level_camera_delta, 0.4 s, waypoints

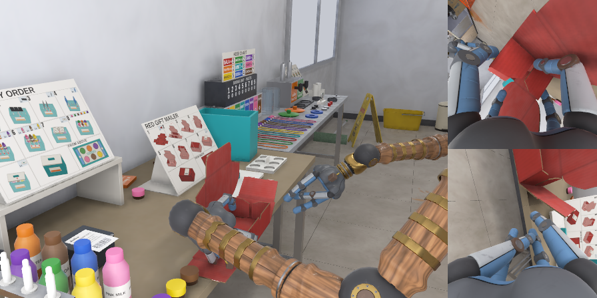R 247 581 1305, -81 58 -5, -23 -23 95, 0, tips 0 27 161, 33 5 190, -1 36 191, -32 3 190. L 6 563 1061, 31 54 78, -23 84 -49, 98, tips 0 45 178, 78 1 182, 0 -73 179, -74 3 183. Base. Camera 1377, 0 29 96, 100 0 0

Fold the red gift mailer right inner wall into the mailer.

R472506502500500500500t500503497i500500500m500496499r501500500 L500504500501500499506t500505501i496500501m500500499r504499500 B500500500
